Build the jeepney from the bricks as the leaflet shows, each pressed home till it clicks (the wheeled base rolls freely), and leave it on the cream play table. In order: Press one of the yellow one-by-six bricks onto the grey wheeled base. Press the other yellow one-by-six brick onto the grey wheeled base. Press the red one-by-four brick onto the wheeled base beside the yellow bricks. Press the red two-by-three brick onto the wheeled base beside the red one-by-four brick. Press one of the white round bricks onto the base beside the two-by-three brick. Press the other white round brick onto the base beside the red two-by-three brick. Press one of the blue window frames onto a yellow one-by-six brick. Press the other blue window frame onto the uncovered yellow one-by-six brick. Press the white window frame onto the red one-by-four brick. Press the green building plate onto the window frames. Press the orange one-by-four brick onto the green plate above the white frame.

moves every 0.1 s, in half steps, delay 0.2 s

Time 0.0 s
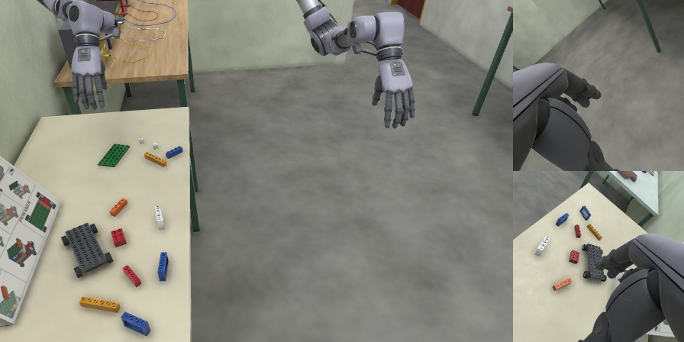C539 R388634507500600500515500401096t515488623i526605624m505606625r484606622l460602603e331586595 L590634481500600500486500599096t515512623i526395624m505394625r484394622l460398603e562617576

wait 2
Rr501490501l500498501
Rr504458494l505476507
Rr505437467l511447495
Rr503449447l512440467
Rr501478457l507462454
Rr500496479l501490466
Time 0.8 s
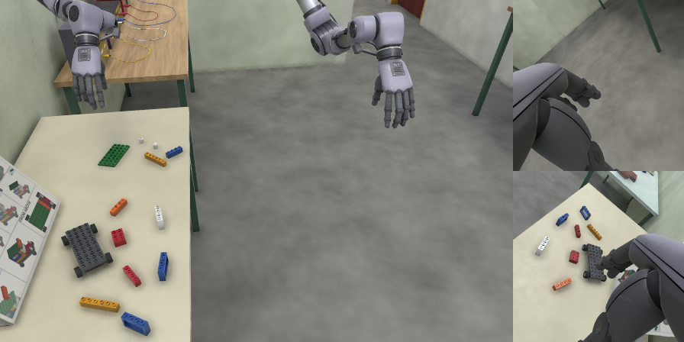C539 R388634507500600500515500401096t515488623i526605624m505606625r489550603l469560606e331586595 L590634481500600500486500599096t515512623i526395624m505394625r484394622l460398603e562617576

Rr500499493l499502485
Rr500500495l500501494
R495504494498504501500t500503501i500497501m500496500l500500496
R499512488498510501500t500507501i499493501m500493500
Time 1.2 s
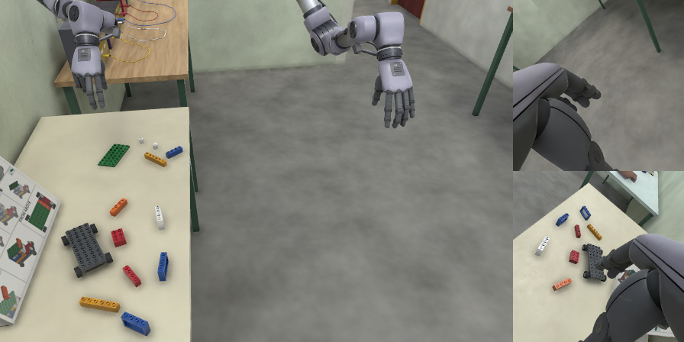C539 R388634507500600500515500401096t515488623i526605624m505606625r489539569l473538562e331586595 L590634481500600500486500599096t515512623i526395624m505394625r484394622l460398603e562617576

R512522483499514498500t500510501i499490501m500490500
R517530477499520498500t500511501i499490500m500489500
R512534470498524501500t500510500i499490500m500489500
R516544465497530502500t500511500i499490500m500489500
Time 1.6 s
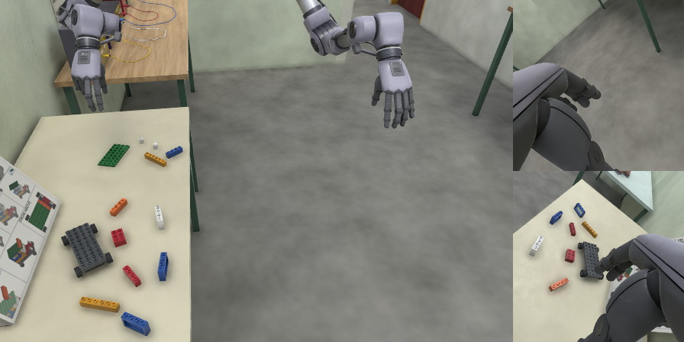C539 R389637504501600499507499400085t515496624i525596626m505598625r489540566l473538559e356618599 L590634481500600500486500599096t515512623i526395624m505394625r484394622l460398603e562617576

R517550459497534502500t500511500i499490500m500489500
R518550458498536501500t500511500i499490500m500489500
R516548458497534502500t500511500i499490500m500489500
R511538469497526502500t500510500i499489500m500489500
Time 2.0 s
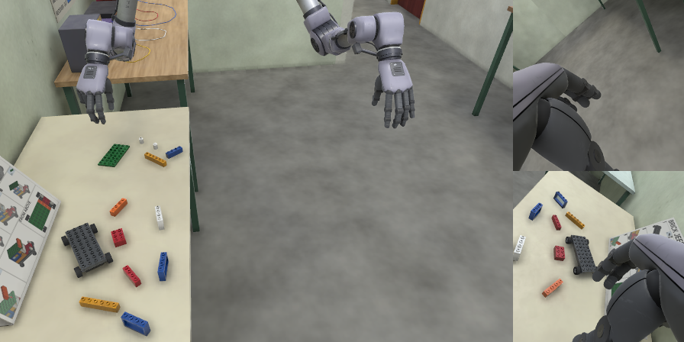C539 R392646496500600497484497401059t515510625i524583626m505583625r489540566l473538559e390634593 L590634481500600500486500599096t515512623i526395624m505394625r484394622l460398603e562617576

R508526481497518502500t500509500i499495500m500495500
R503512490498510501500t500503500i500495500m500496500
Rt500503500m500498500
Rt500504499i500495499m500496499r500500499
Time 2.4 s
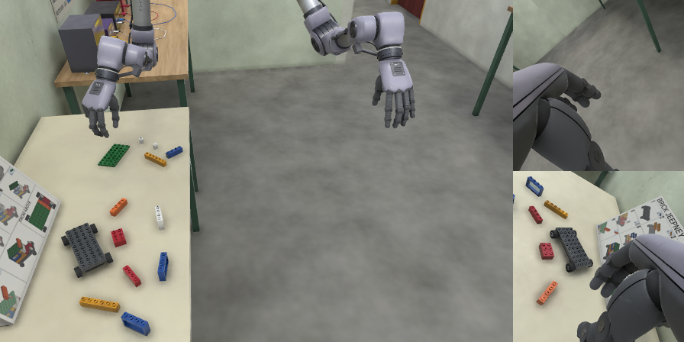C539 R394653490499600496467496406036t515521625i523573626m505572625r489540566l473538559e402636590 L590634481500600500486500599096t515512623i526395624m505394625r484394622l460398603e562617576

Rt500501500i500499500m500499500r500501500
hold
Rt500499500 B498506495
B495519485
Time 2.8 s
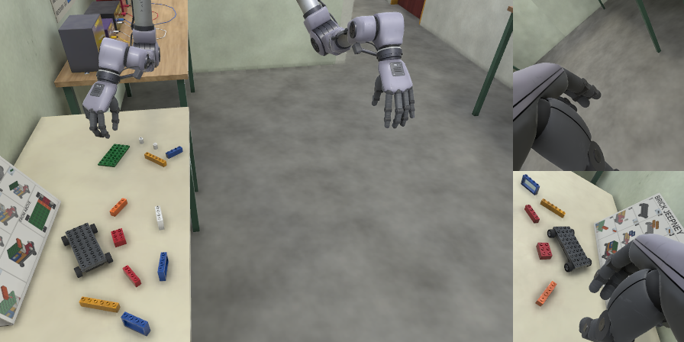C539 R394654490499600496467496406031t515524624i522569625m505570625r489540566l473538559e402636590 L590634481500600500486500599096t515512623i526395624m505394625r484394622l460398603e562617576

Rr500499500 B492533474
R507502502 B489545465
B487554459
B486559455
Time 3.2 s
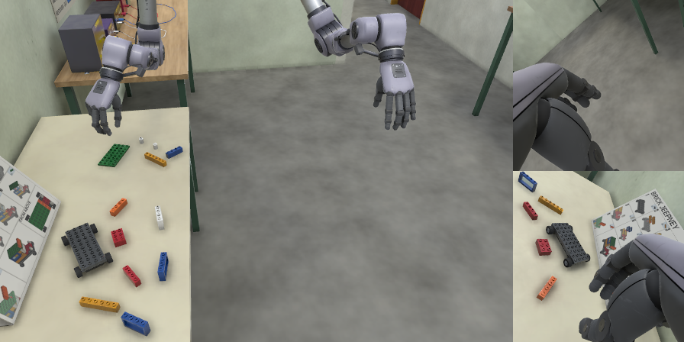C539 R397654497498600496462496408032t515523624i523570626m505570625r489540566l473538559e412636599 L591634478500600500491500600096t515512623i526395624m505394625r484394622l460398603e571617573

B486559454
B487554458
B489546464
B491535472
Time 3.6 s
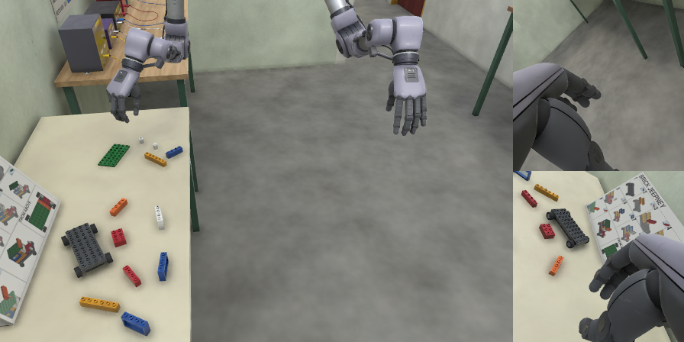C539 R407654516498600496450496414032t515523624i523570626m505570625r489540566l473538559e435636615 L597634471500600500504500600096t515512623i526395624m505394625r484394622l460398603e589617568

B494522482
B498508493
hold
hold
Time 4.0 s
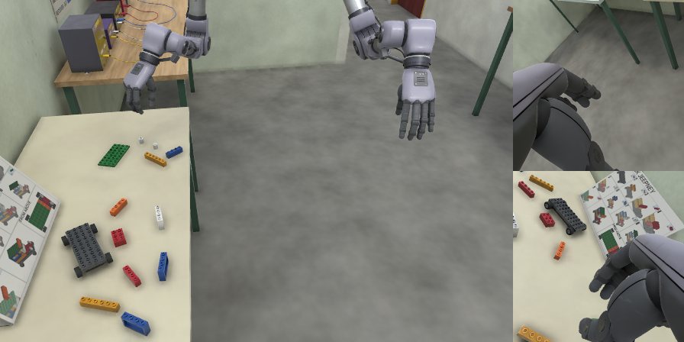C539 R413654526498600496444496418032t515523624i523570626m505570625r489540566l473538559e446636621 L599634467500600500512500599096t515512623i526395624m505394625r484394622l460398603e597617565

hold
hold
hold
hold
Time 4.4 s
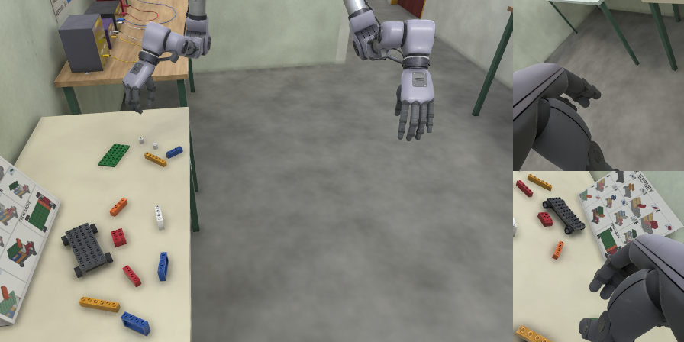C539 R412654525498600496444496417032t515523624i523570626m505570625r489540566l473538559e445636621 L598634467500600500511500599096t515512623i526395624m505394625r484394622l460398603e596617565

R500504500 L500504500
R500512500e500512500 L500512500e500512500
R500524500e500526500 L500524500e500526500
R500536500e500538500 L500536500e500538500
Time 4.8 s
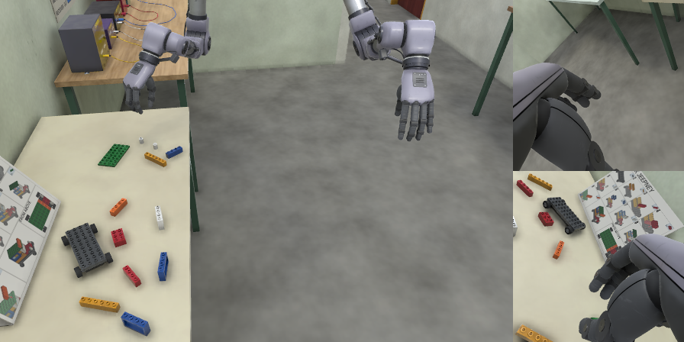C539 R412655525497600496444496417032t515523624i523570626m505570625r489540566l473538559e445637621 L598635467500600500511500599096t515512623i526395624m505394625r484394622l460398603e596617565

R500546500e501542502 L500546500e498542501
R500552500e501542504 L500552500e498544504
R500546500e501540502 L500546500e500542503
R500540500e500540500 L500540500e500540500
